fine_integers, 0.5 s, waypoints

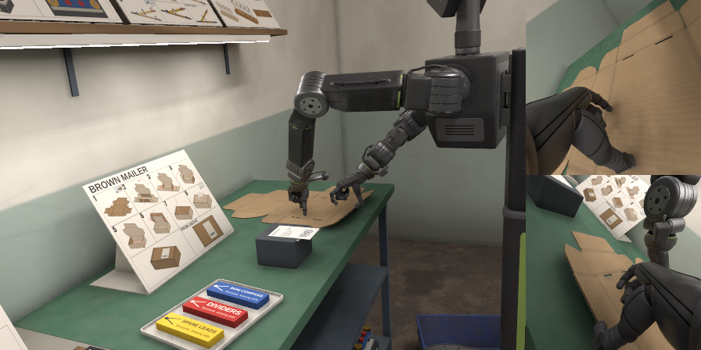R 399 52 34, 11 16 -98, 82 54 18, 36, tips 16 4 93, 13 70 92, 5 37 62, -8 34 55, -18 33 50. L 549 60 13, 0 1 -100, -60 80 1, 47, tips 11 1 104, 12 -83 104, 5 -36 62, -8 -34 56, -18 -33 50. Base. Camera -210 1387 517, 55 -80 -24, -83 -54 -9
39918,5198,3410,14655,27349,3013,3639,1586,440,9300,1325,7009,9184,520,3670,6240,-816,3384,5527,-1803,3272,5004,54912,6007,1295,-10000,29697,130,4748,1125,54,10360,1227,-8264,10411,520,-3644,6238,-813,-3354,5568,-1817,-3277,5048,0,0,0

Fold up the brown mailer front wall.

38517,1375,3256,14581,27314,3015,2300,732,1393,8806,1306,7003,9178,520,3645,6168,-837,3394,5507,-1795,3273,5019,54841,6174,-428,-9910,29806,-76,3264,1677,88,10459,1582,-7334,10551,520,-3641,6165,-798,-3359,5567,-1813,-3273,5037,7,-1,-2
